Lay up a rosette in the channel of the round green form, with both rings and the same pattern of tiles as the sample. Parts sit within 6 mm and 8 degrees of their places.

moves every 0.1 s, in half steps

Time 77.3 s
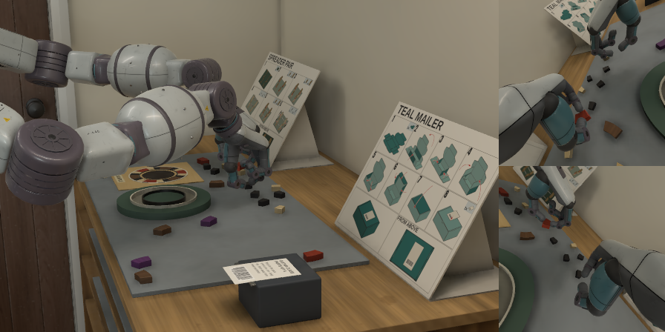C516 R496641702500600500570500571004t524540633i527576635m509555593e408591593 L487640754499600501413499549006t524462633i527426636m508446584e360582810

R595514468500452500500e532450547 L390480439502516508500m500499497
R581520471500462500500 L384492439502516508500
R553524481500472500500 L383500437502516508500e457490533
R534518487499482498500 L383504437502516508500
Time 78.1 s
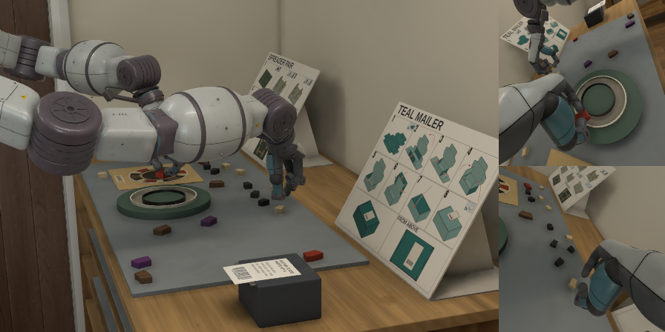C516 R514645695500600500544500590004t524540633i527576635m509555593e414583606 L442638730493599507425490566006t524462633i527426636m508445581e343580822

L445524472502506506500
L466518480501504504500
R502500499 L485508490
L495504495499502502500
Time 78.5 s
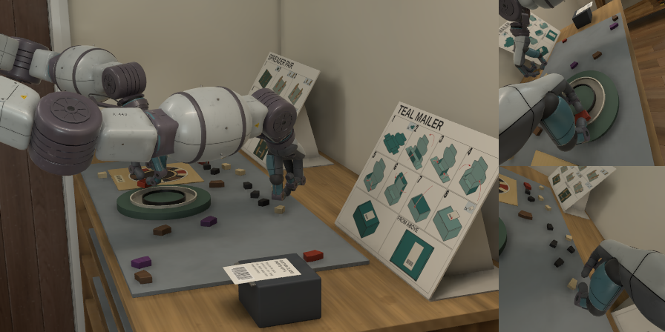C516 R514645695500600500544500590004t524540633i527576635m509555593e414583606 L434642726492599509427488568006t524462633i527426636m508445581e341581822

hold
hold
hold
R500502500t500497500i499503500 L502502499502498499500
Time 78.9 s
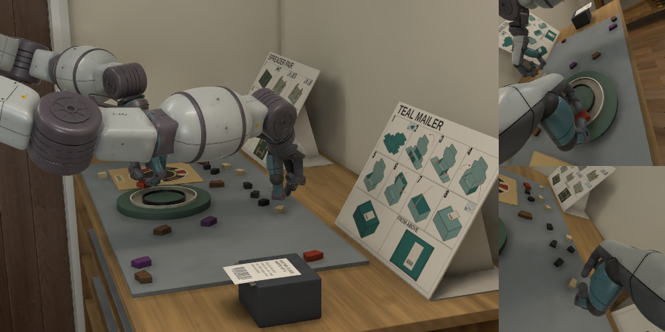C516 R514645695500600500544500590004t524540633i527576635m509555593e414583606 L433642726491599508428488568006t524462633i527426636m508445581e341581822

R498504501t500494500i499506500 L502506499505496496500
R496506501 L501510498507496496500
R494508502 L499512498505496496500
R495508504500502500500 L500512500503498497500e502498499
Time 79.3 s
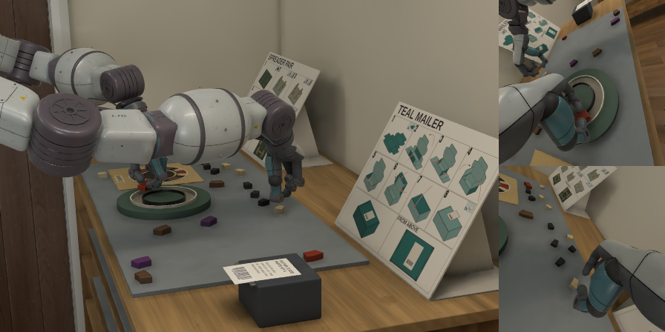C516 R513646696500600500544500590013t524535633i526582636m509555593e414584606 L434644726493599512426487566006t524462633i527426636m508445581e342582821

R493508504 L500512500
R493510504 L504508499
R492512502 L503506497498500499500
R494512502499502502500 L502504499494500493500
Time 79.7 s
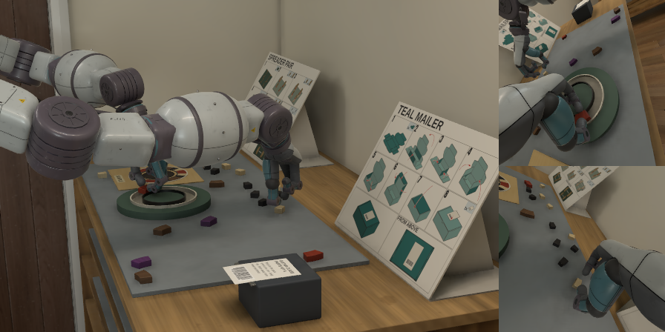C516 R512649696500600500545500589013t524535633i526582636m509555593e413585605 L434646725494599511425488566007t524463634i527427636m508445581e342582821

R494510502 L499506502491500490500
R497510503 L495508504488500487500
R497512503 L494506502489500489500t502495498m500499499
R497512503
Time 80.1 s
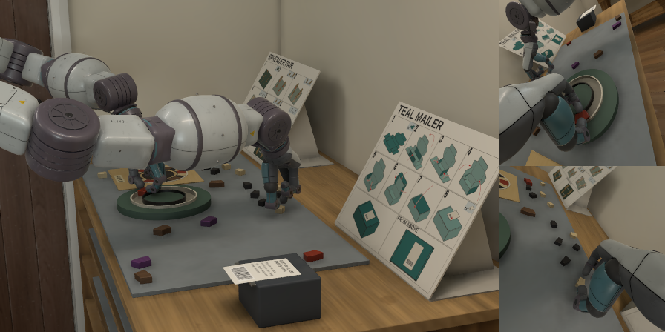C516 R511651697499600500546501589013t524535633i526582636m509555593e413586606 L434647725501600504425498566007t525463634i527426636m508445581e336583824

R498508501
L502502499
hold
R500500500 L500500500
hold
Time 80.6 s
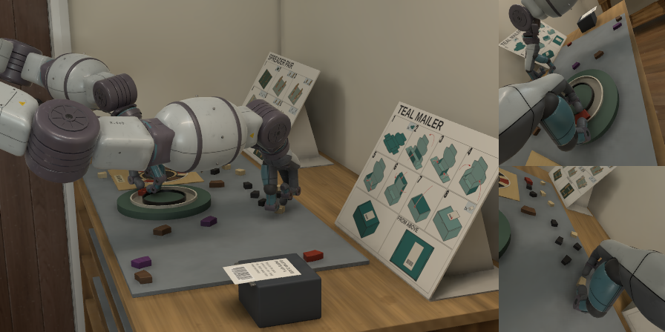C516 R511652697499600500546501589013t524535633i526582636m509555593e412587606 L434647725502600504425499566007t525463634i527426636m508444581e336583824

Rt500501500i500499500 Lt500496499
R501502502502502499500t500504500i501495500 Lt500498499i500501499
R501502502501502498500t500505500 L500502500t500501500i500499500
Ri501495500
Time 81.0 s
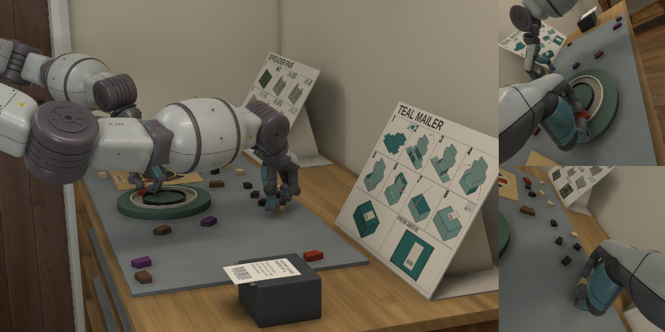C516 R511652697500600500547500588007t524538633i527578636m509555593e412587605 L434647726502600504425499566007t525463634i527426635m508444581e336583824

Ri500495500 Lt500502500i500499500
Ri500495500 L500490500t500502500i500498500
R500502500t500498500i500499499 L500476500t500503500i499497500
Rt501500499i501498498m500500497 L497462505500506500500t500505500i499493500m500501503
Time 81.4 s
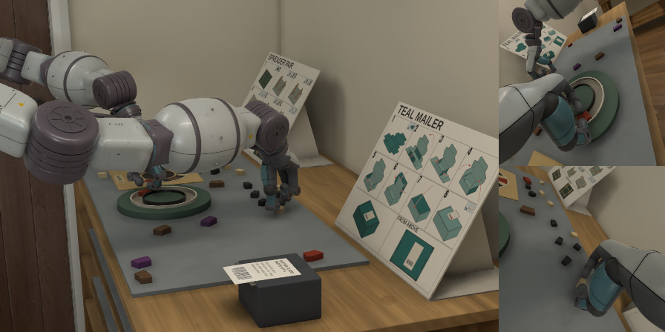C516 R511652697501600500547500588006t524538633i527575636m509555593e412587605 L434644726502600504425499566011t525466633i527423635m508444581e336582824

Rt501502498m500499496 L491458513500516500500t500503500m500501507
Rt500504499i500496499 L481470528498536501500t499500500m500500507
R498498501i500496499m500500496 L470488543498552501500t499498500m500500507
R498486501m500500496 L465498553499562502500m500500506
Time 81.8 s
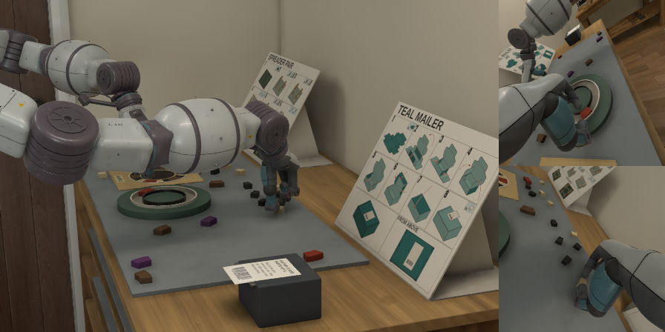C516 R511652697500600500547500588006t524538634i527574635m509554588e412588605 L429639732503600503445499584014t524467633i526418635m508445589e333575828

R498470501500502500500m500500496 L463500556499566502500
R487452504500508500500m500500496 L463500554499566502500
R467448509499516502500m500500496 L464502551499566502500m500500501
R433454519499530502500e484518450 L466502549499564504500
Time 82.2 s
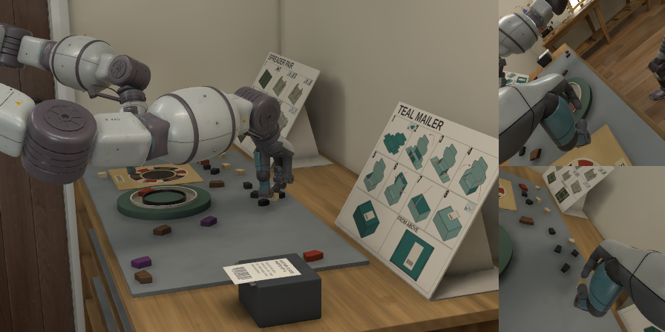C516 R507643698500600499553501585006t524537634i527574635m509554583e412586600 L422639742504600501488500599014t524466633i526418636m508446592e329572831

R407462525497544503500t501504498m500501498e469546455 L467500546499560504500
R387476533497554505500e463558464 L467502546501558504500
R378486538497560505500e468552482 L466502549501560504500
R370496540497564505500e470548498 L465500553501564504500
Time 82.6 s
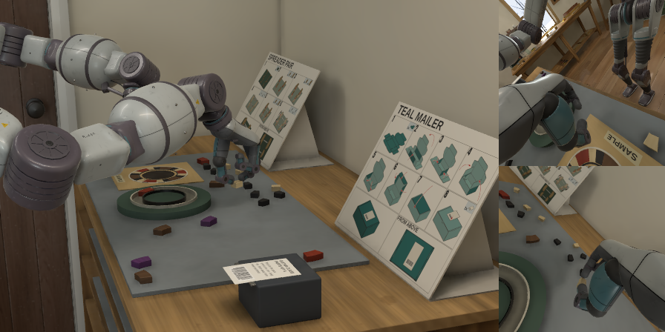C516 R484638704497600499581503559007t524537634i527574635m509555581e406595593 L416639751503600499528500596014t524466633i526418636m508446593e330571831

R366504539495566505500e472550520 L463500554501566504500
R366504539496566507500e475552538 L463502554503566503500
R366502539498564507500e476552554 L464502551503566503500
R364506540498564507500e474554570 L464504551503566503500
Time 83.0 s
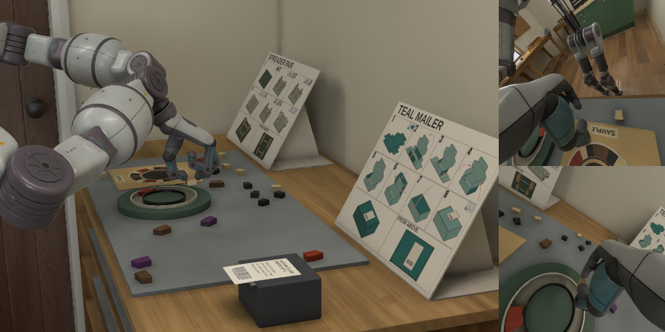C516 R457638712493600501598506517007t524537634i527574635m509555581e400606598 L408639762502600498567500574014t524466633i526418636m508446593e332570830

R364514540496566509500e468554581 L464508551503568503500
R373522537496562509500e481534576 L466516549505562503500
R393526532498552507500e499508556 L470524541505552503500
R421526522497538505500e511490539 L477524531503540503500
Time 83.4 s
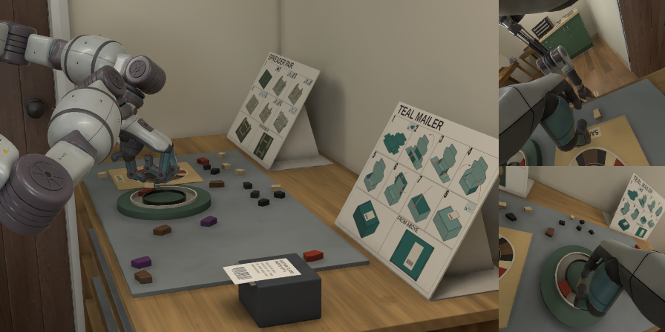C516 R434642719490599504597510478007t524537634i527574635m509555581e396613610 L402642771501600499591500542014t524466633i526418636m508446593e333570830

R448522514497524505500e509490526 L486520518503528503500
R473514507497514505500e505494519 L494512510502516501500
R487508504e503498510 L497508505
hold
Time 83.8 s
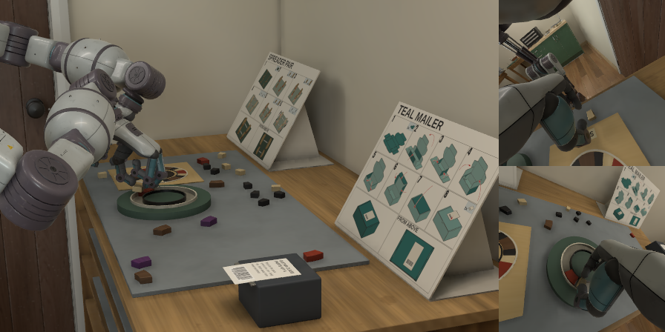C516 R428644720489599504594512470007t524537634i527574635m509555581e397612614 L401645773500600499594500533014t524466633i526418636m508446593e333570830

hold
hold
hold
R502502501492504502500e517480516 L498504501
R504504505485510506500e539446529 L497506503500498500500
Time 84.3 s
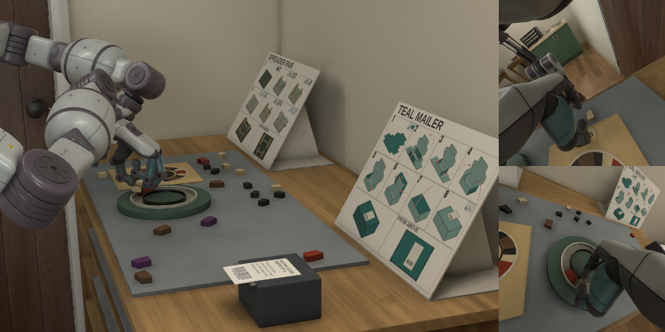C516 R428645720488599503594512469007t524537634i527574635m509555581e398611615 L400645773500600500594500533014t524466633i526418636m508446593e333571830

R504502505485508506500e544440523 L493510506
Re529456509 L494508510500498500500
R499508498e516478498 L493512506500498500500
R501506498e511482495 L495506504
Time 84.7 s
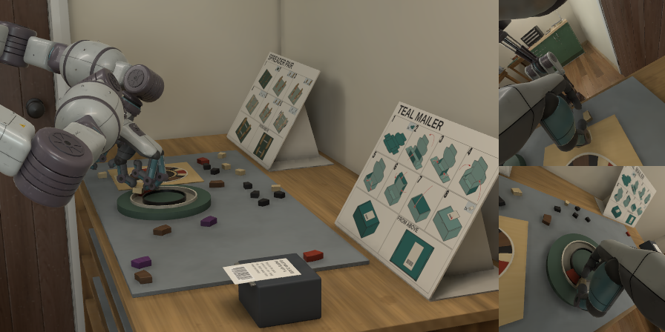C516 R429646721486599497593512464007t524537634i527574635m509555581e405602618 L399647775500600500594500534014t524466633i526418636m508446593e332570830

R502506499e511482495 L495508504
R502506499500502500500e512482497 L495510505500498500500
R502506501499504496500e513480503 L495512505
R501504504497504488500e513478509 L495510505
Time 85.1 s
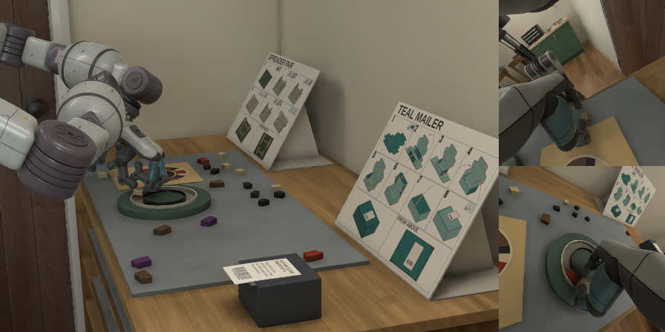C516 R429647720486599497592511463007t524538633i527574636m509555581e407598617 L398649775500600500593500535014t524466633i526418636m508446593e330571831

R497506505496504485500e512478515 L497510505
R495504504493504483500e511478518 L497512503
R496502501495504489500
hold
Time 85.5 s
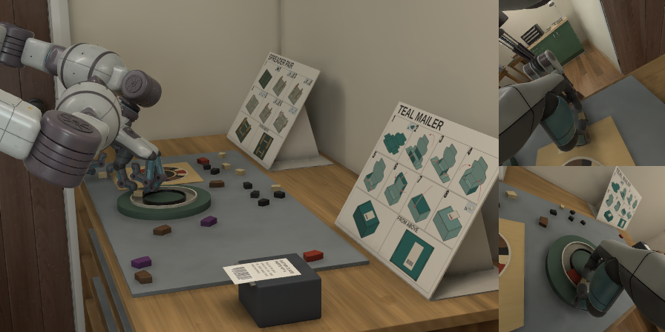C516 R429647721496600493592501461007t524538633i527575636m509555581e409594620 L398651776500600500594500535014t524466633i526418636m508446593e330571831

L501500502502498499500
hold
hold
R501502502t500502499i501497499e506488500 L502500499t500497500i500503500
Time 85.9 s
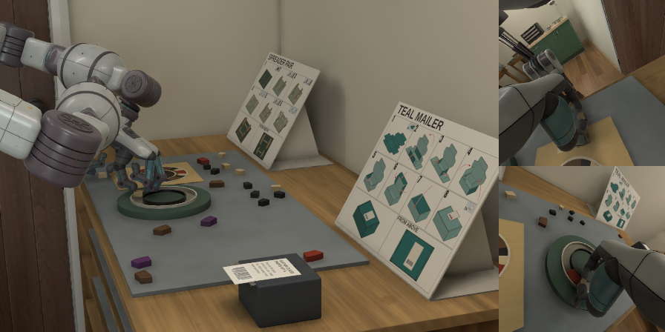C516 R429648721497600493592500460007t524538633i527574636m509555581e409594621 L398651776500600500593499536014t524466633i526418636m508446593e330571831

R501504502t500501500i500499500e511480501 L502502499498502501500t500495500i500505500
Rt500499500i500501500 Li500505500
R499500498 Li501505500
R499488498t500498500i500502500e512478499 Li501505500
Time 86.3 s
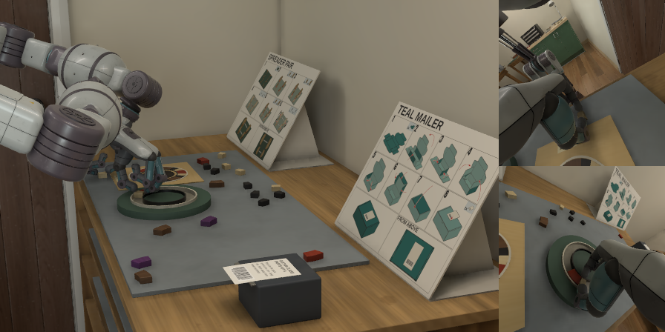C516 R429648721497600493592500460007t524537633i527575635m509555581e410591621 L398651776500600500594500535006t524461634i526423636m508446593e330571830

R504474499500498500500t500498500i500502500e522454498 Lt500499500i501505500
R518458497500492500500t500496500i499506500m500499505e526444491 Lt500501499i500501499
R536456494500482500500i499506500m500500507e522450475 Lt500499498i500502498m500500496
R571470487502466499500t500499500m500499509e521450449
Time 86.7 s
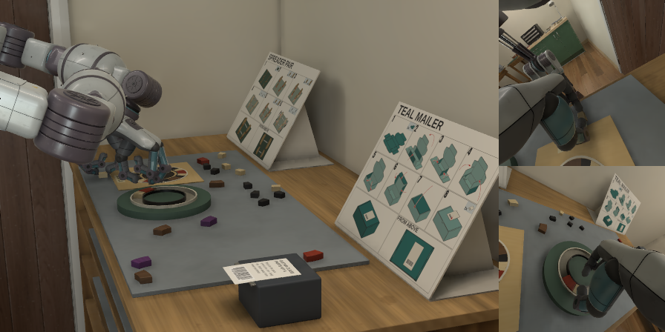C516 R432641720497600493594500466013t524534633i526580636m509554585e415582619 L398651776500600500594500535007t524463633i527425635m508445592e330571830

R603486482504452499500m500500507e520448428 L500496500t501495499i501504499m500500496
R622498477504444501500e514450415 L500482500m500500496
R624500476504442501500e507458419 L501466498501498502500m500500496
R625498478506442498500e502462425 L510452491502490499500m500500496
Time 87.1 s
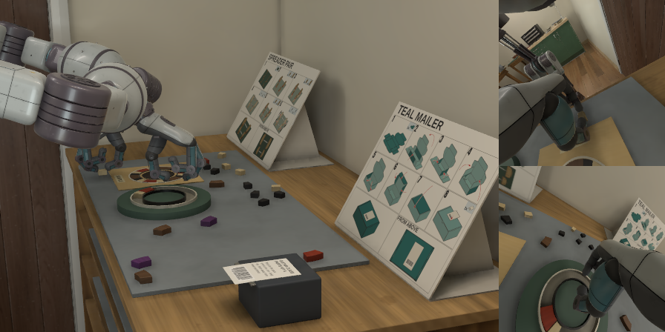C516 R454640717499600493600501501013t524534633i526582636m509554592e418572605 L398648776500600500593500536006t524462634i527425636m509445586e330570831

R623498479508442498500e500468434 L517450481502480499500t500496498m500500496
R622502477506442500500m499500501e499474444 L533458462501464498500m500500496
R624500476506442500500e500476461 L549466445501448496500
R625506478507444502500e500480479 L557482437501440496500
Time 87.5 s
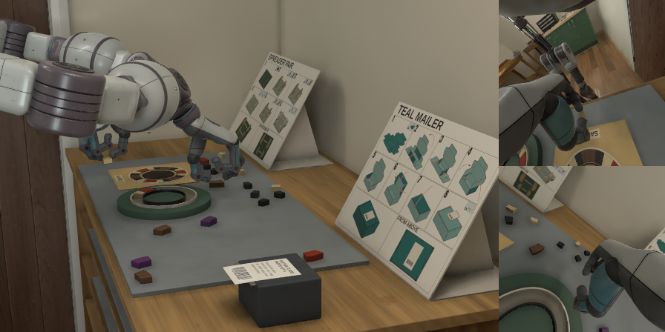C516 R478640713500600496592501540014t524534633i526582636m508554593e418566595 L404639769502600502583498556006t524462634i527425636m509445581e332569830

R621516479507446502500e502488499 L557494437501438498500
R605522482506452500500e504500513 L557502435501438498500
R587524486506460498500e502510522 L557502435503436495500
R559520490506472498500e500514523 L559500434503436495500
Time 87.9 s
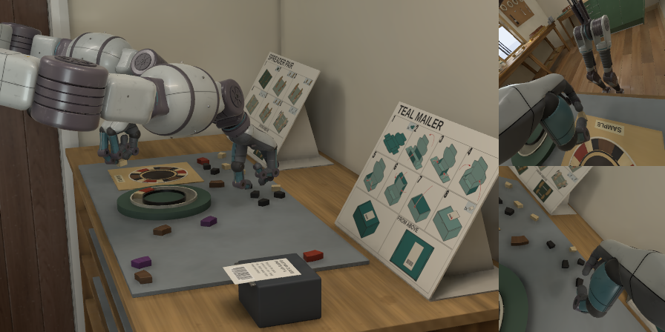C516 R499643709500600499574501568014t524534633i526582636m508554593e419564598 L415638756501600505552495585006t524462634i527425636m509445581e337572828

R538516494504482499500 L559498434503436495500
R517508495 L559498434503436495500
R506506498 L558504432503436497500
L558508432505436496500e527512484
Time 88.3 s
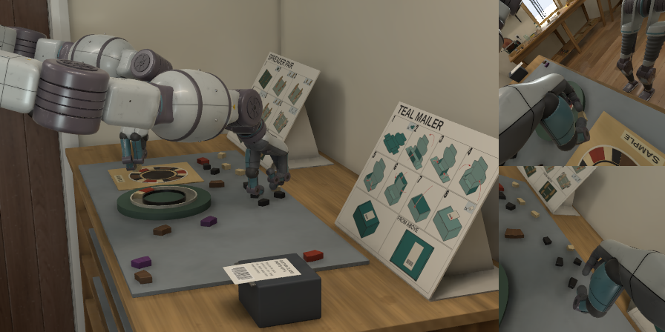C516 R504646708500600500568500573014t524534633i526582636m508554593e419566601 L427638743499600509510491599006t524462634i527425636m509445581e341574825

L559512434505438496500e530510481
L551520443503444497500
L541524453501456498500
L529524469501468498500
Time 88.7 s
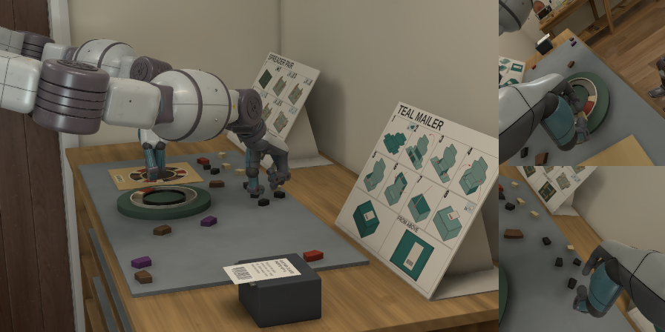C516 R505646708500600500568500573014t524534633i526582636m508554593e419566601 L437641732495599511472488595006t524462633i527425636m509445581e347577821

L517518481501480498500
L508510492
hold
L499502498499500498500
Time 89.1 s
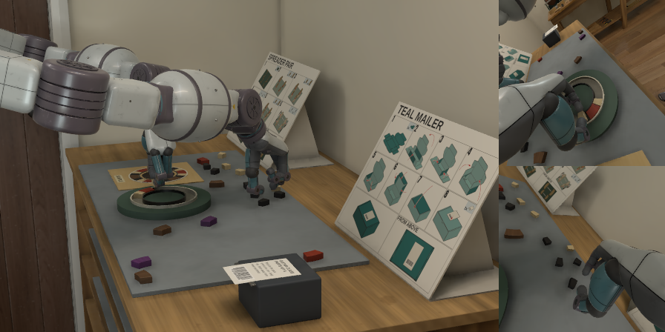C516 R504646708500600500568500573014t524534633i526582636m508554593e419566601 L440643729495599512464487592006t524462633i527425636m509445581e349579819

hold
hold
R499502502 L500500500499496498500
R497506503 L500502500501488496500
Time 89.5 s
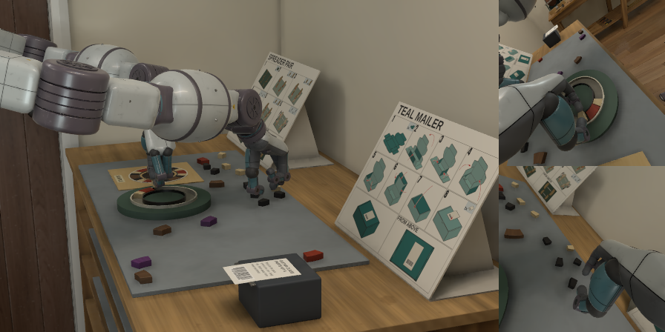C516 R504646708500600500568500573014t524534633i526582636m508554593e419566601 L440644729496599511463488592006t524462633i527425636m509445581e348579819

R495510504500498500500 L500504500500486494500
R495510504 L500504500
R495510505 L500506500
R495510505 L500508500t501496499m500499500
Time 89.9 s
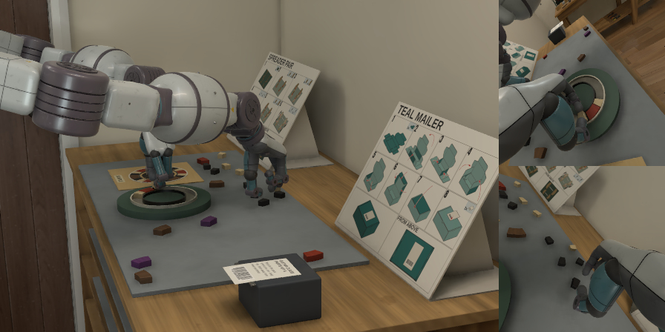C516 R503647709500600500567500574014t524534633i526582636m508554593e419567601 L440644729498599511457489590006t524462633i527425636m509445581e346579820

R495512505 L500512500500498500500
R495510504 L501508498
R495510504498498501500 L501506496498498499500
R495510504 L497506497493496496500
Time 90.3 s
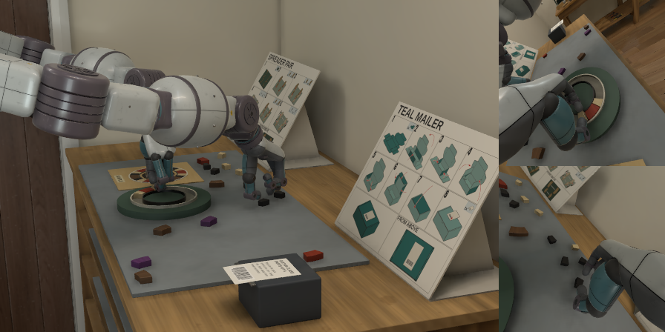C516 R502650710500600500567500574014t524534633i526582636m508554593e419568602 L440646729498599511456489589007t525462634i527426636m509445581e346580820

R497512503 L494506502486496495500
R498512501 L495506504484496494500
R500510500 L499502502486496494500
hold
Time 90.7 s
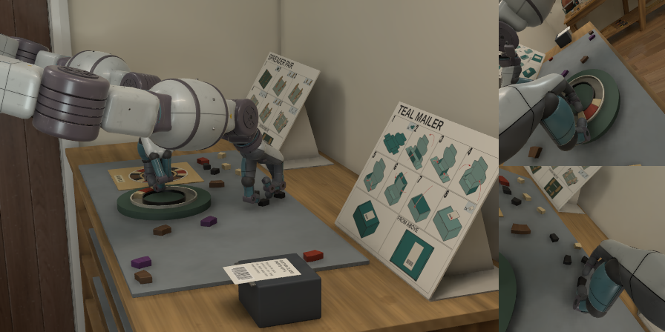C516 R502652711500600499567500574014t524534633i526582636m508554593e418570603 L439647729501600501453499588007t525463634i527426636m509444581e341581822

R500502500 L500500500
hold
hold
R500502500t500501500i500498500 L500502500t501496498i500503498
Rt500505500i501495500 L500504500t501498499i500501499
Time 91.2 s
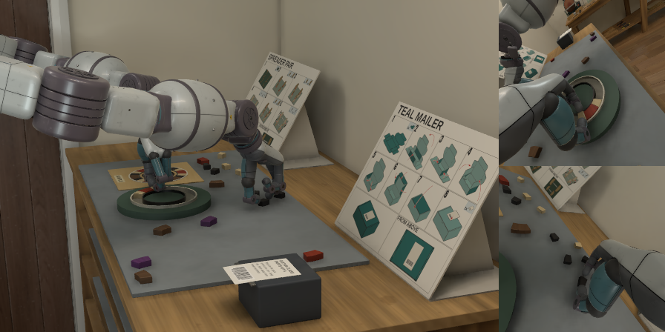C516 R502652711500600499567500574013t524534633i526582636m508554593e418570603 L439647729502600500453501588007t525463634i527426636m509444581e340581822

R500502500502500501500i501495500 Lt500501500i500499500
Ri501494500 L500500500
Rt500502500i500495500 L500488500t500501500
Ri500495500 L501474502t500502500i500498501
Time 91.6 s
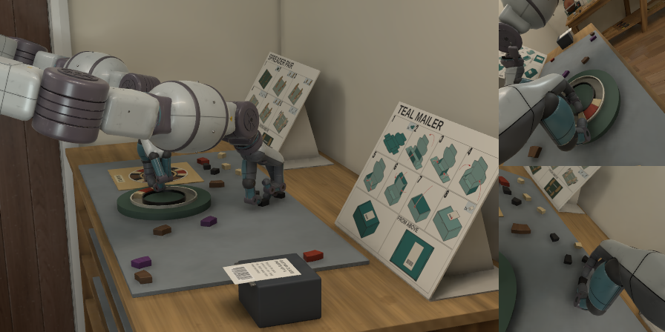C516 R502652711499600500567500574006t524538634i527576636m508554593e418570603 L439647729502600500453501588008t525463634i527425636m509444581e340581823

Rt500498499i500499499m500500499 L509460516t499503500i499495500m500501503
Rt501501498i501497498m501500496 L517458539500504500500t500505500i499492500m500501507
L535470575500508500500t500503499i499494499m500500507e499472513
R500498500t500504499i500496499m500500496 L550488607501510502500t500500499m500500507
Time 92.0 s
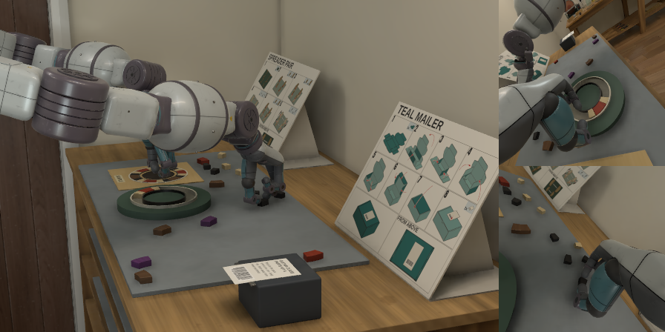C516 R502652710499600501567500574007t524537633i527574635m509554590e418570603 L442639736502600500455501589015t525467634i526418636m509446587e340577824

R500484500m500500496 L559500623499512502500m500500505
R499464502m500500496e506474492 L559500625499512502500
R485448506498494501500m500500496 L557500625501512502500m500500502
R464446514498486501500m500500496 L557500623502512501500
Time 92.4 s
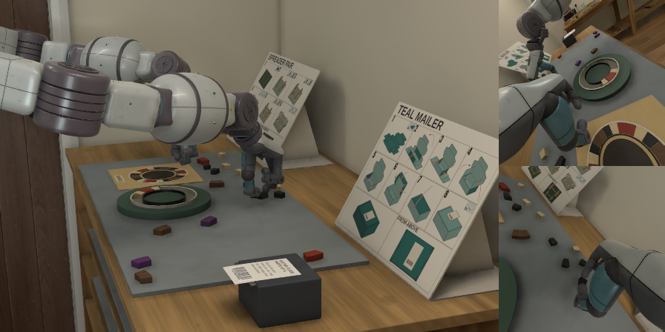C516 R501646711500600500566500575006t524537633i527574636m509554585e419566601 L454639761501600499463501593014t524466633i526418635m509446592e342576824

R430458523497472503500 L555508624502512501500m500500501
R401468533495462504500m500501497 L556514619502512501500e547498477
R386480540493454504500e501488489 L550520605502510501500e551498474
R381492543493452504500e502494499 L539526583502508501500e546500473
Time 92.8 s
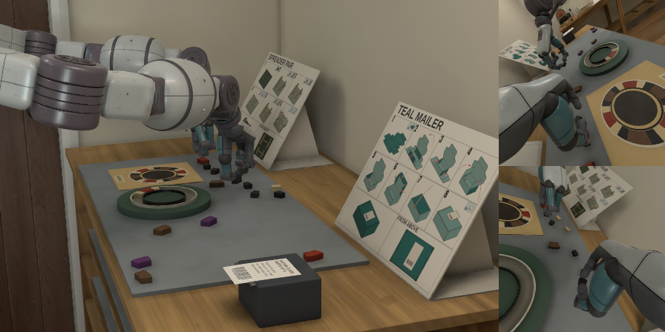C516 R484639717499600497547503588007t524537633i527574636m509555581e419563597 L465641784500600499471501596014t524466633i526418635m509446593e351576819

R381498543493452506500e500500508 L528522557
R379502544493452506500e500504515 L516516535504502499500
R381504543493452504500e502506522 L508508514504502499500
R383510541492454502500e501508527
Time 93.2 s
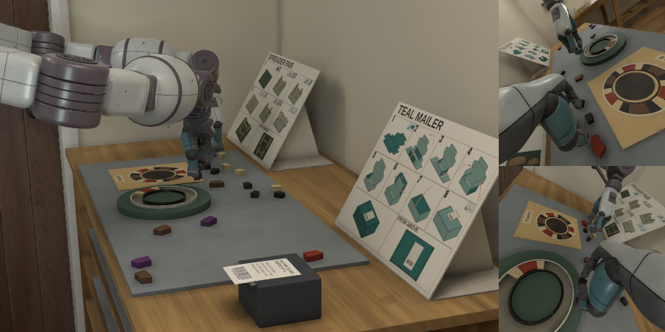C516 R460639725499600492516508598007t524537633i527574636m509555581e420563599 L469644792500600499473501596014t524466633i526418635m509446593e356576816

R397520534494460502500e501512527 L500502500
R419524529497468503500
R446522521497478503500
R464518512497486503500
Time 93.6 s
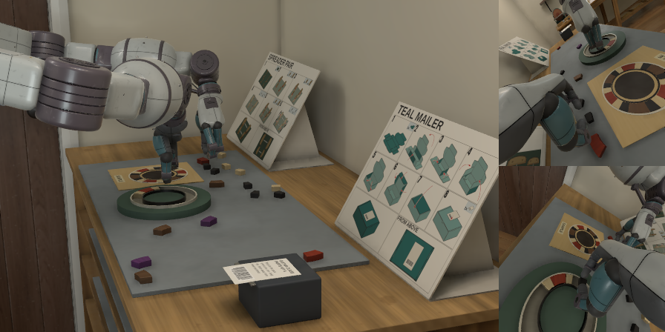C516 R443643730501599488493512599007t524537633i527574636m509555581e420566604 L469645793500600500473500596014t524466633i526418635m509446593e356576816

R485506506
hold
hold
hold
R500502500
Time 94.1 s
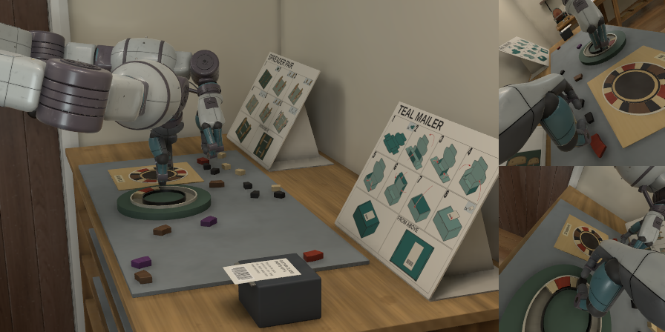C516 R442644731501599488490512599007t524537633i527574636m509555581e420567605 L469645792500600500473500596014t524466633i526418635m509446593e356576816

R502506501499496504500 L498504501
R504510501498492507500 L498508499
R502512501 L495510497
R502510501499496502500 L497510497
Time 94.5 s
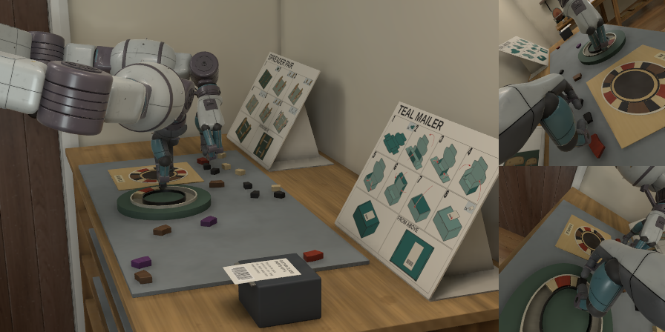C516 R442646731498599487486513598007t524537633i527574636m509555581e419568607 L468646792500600500473500596014t524466633i526418635m509446593e355577816

R501508502 L495508497
R499504502 L495508497
R496506501506498500500 L495508497
R498506499513496501500 L498510499
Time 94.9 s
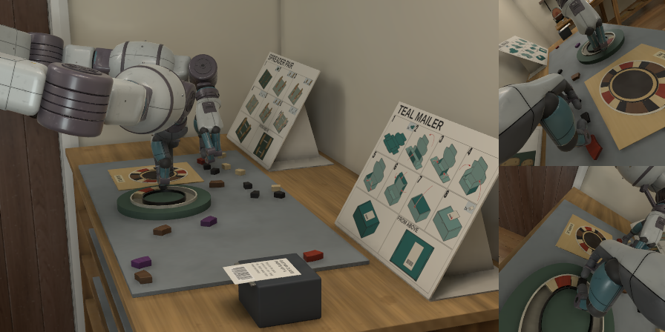C516 R442647732498599488485512598007t524537633i527574636m509555581e419569607 L467648792500600500473500596014t524466633i526418635m509446593e355577816

R498508494517494502500 L498512499
R500506494517496502500 L497512497500502500500
R499506496511498503500 L498510499
R499502498 L498510499
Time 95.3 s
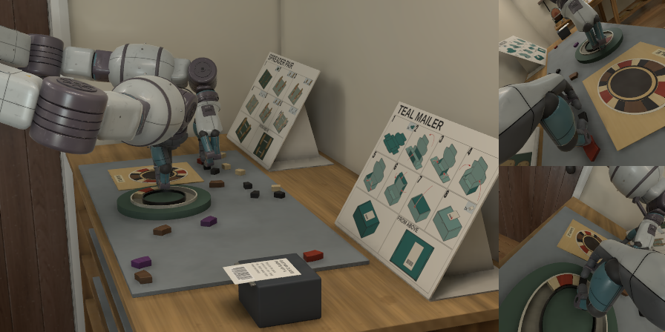C516 R441648731497600498482501598007t524537633i527574636m509555581e417575602 L467650791500600500474500597014t524466633i526418635m509446593e355579816

hold
L500504500
hold
hold
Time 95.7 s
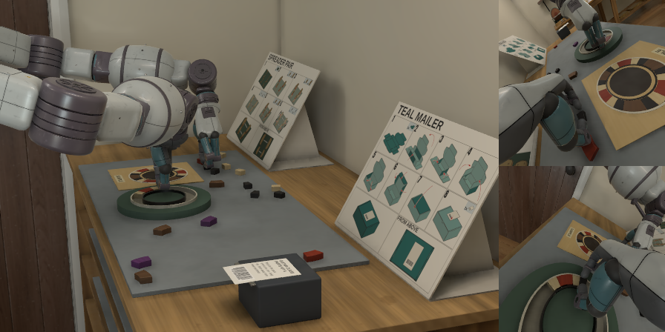C516 R441648731496600498482501598007t524537633i527574636m509555581e417575602 L467651791500600500474500597014t524466633i526418635m509446593e355579815

hold
hold
Rt501502499i501498499 Lt500497500i500503500
R500502500t500501500i500499500 L500502500501500502500t500495500i500505500
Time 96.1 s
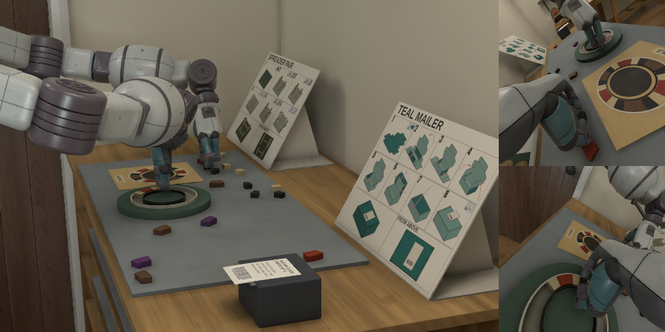C516 R441648731496600498482501598007t524537633i527574636m509555581e417575602 L467651791500600500474500597012t524465633i526419635m509446593e355579815

Rt500499500i500501500
R500500500 Li501505500
R500486500t500498500i500502500e504486499 Li501505500
R501470498t500498500i500502500e506478492 Lt500499500
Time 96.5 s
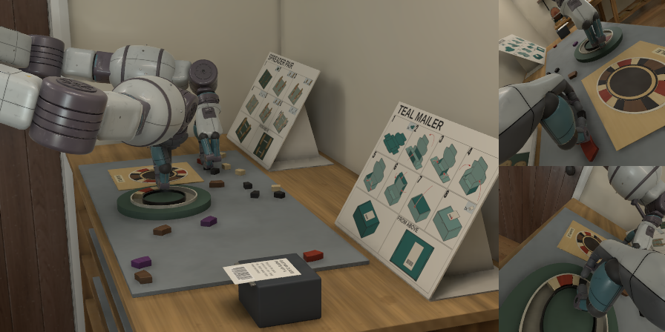C516 R441647731496600498482501598009t524536633i527575636m509555581e417575602 L467651791499600500474500597006t524462633i527425635m509446593e355579815

R501454481500504500500t500496500i499507500m500499504e505470472 Lt500502500i500500499
R500454456500512500500m500500507e500470446 Lt500499498i500501498m500500497
R505464414501522498500t500498500m500500507e489470401 Lm500501496
R506482378502532499500t500501500i500502499m500500507e474476368 L499496498t500497499i500504499
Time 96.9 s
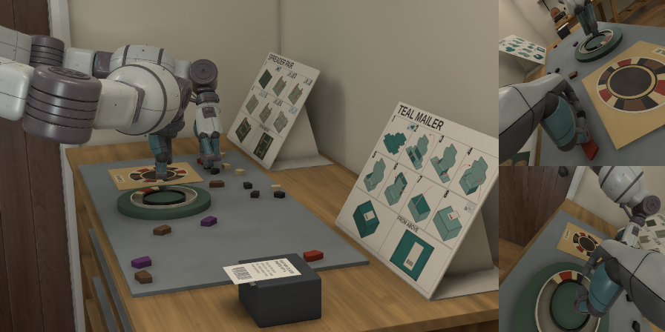C516 R442639720497600499493501600015t524533633i526582636m509555588e417568592 L467651792500600500474500597007t524462632i527425634m509446590e355579815

R506498355500538500500m500499505e462482353 L499484498m500500496
R506498355500540500500e451482358 L499462496m500500496
R506498357500538500500m500500502e442482365 L495448489500508500500m500500496
R505502360500538500500e433484371 L487448477500518500500t501496499m500500496
